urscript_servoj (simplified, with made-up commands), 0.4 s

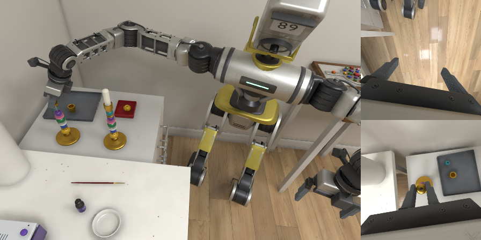R joints 72 94 -66 86 70 -83 -123, 368 -660 205, 18 -38 -91, -91 -42 0, 24. L joints 102 65 -89 119 100 -98 54, 373 265 218, 0 0 -100, 0 100 0, 110. Torso joints 260. Base. Camera 789 -37 819, -65 -21 -73, -38 92 8
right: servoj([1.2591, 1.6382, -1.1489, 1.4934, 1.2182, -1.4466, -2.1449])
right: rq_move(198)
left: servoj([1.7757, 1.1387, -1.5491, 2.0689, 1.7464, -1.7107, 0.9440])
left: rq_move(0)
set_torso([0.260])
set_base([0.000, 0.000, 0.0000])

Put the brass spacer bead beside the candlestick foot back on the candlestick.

right: servoj([1.2258, 1.6440, -1.1808, 1.4997, 1.2238, -1.3864, -2.1204])
right: rq_move(224)
set_base([0.000, 0.000, 0.0002])
